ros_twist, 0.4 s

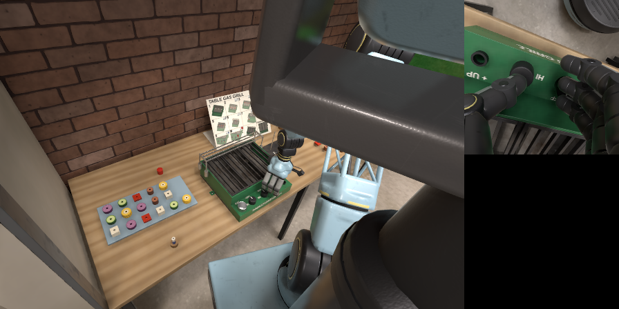R 545 -167 96, -5 5 -100, -65 76 6, 40, tips 0 -32 174, 30 31 178, 0 32 178, -30 32 178. Base. Camera -72 294 947, 69 -26 -68, -27 -96 9

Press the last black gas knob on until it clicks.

twist: {linear: {x: 0.000, y: 0.000, z: 0.000}, angular: {x: 0.00, y: 0.00, z: 0.00}}
gripper: {position: 0.045}
thumb: {thumb_x: 0.000, thumb_y: -0.007, thumb_z: 0.005}
index: {index_x: 0.000, index_y: 0.000, index_z: 0.000}
middle: {middle_x: 0.000, middle_y: 0.000, middle_z: 0.000}
ring: {ring_x: 0.000, ring_y: 0.000, ring_z: 0.000}
cmd_vel: {linear: {x: 0.000, y: 0.000}, angular: {z: 0.000}}
